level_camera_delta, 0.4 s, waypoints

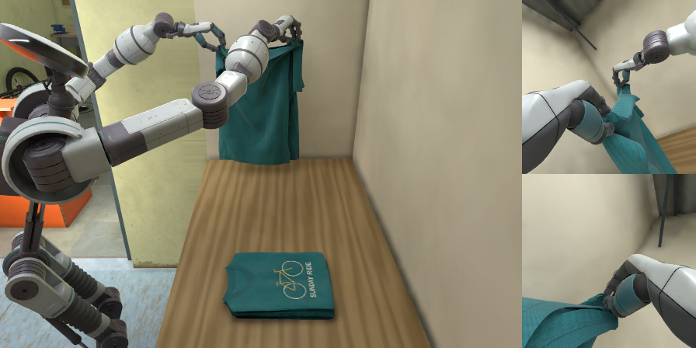R 136 320 1792, 50 64 59, 40 -77 49, 0, tips 23 53 151, 29 73 154, 6 72 154. L -190 361 1808, 60 79 10, -78 61 -14, 0, tips 22 -53 150, 29 -74 154, 7 -72 154. Base. Camera 994, -1 48 88, 100 1 0

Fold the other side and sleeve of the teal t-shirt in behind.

R500500500500500500500t502521491i500482493m500492496 L499500500500500500500t503480491i500520492m500507496 B500500500
